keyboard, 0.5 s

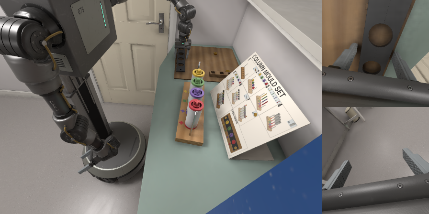R -434 900 361, -81 37 -45, -31 39 87, 110. L 165 602 1059, 0 100 1, -99 0 10, 74. Base. Camera 1487, 2 74 67, 100 -2 0

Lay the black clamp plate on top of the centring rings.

L> f1 x23
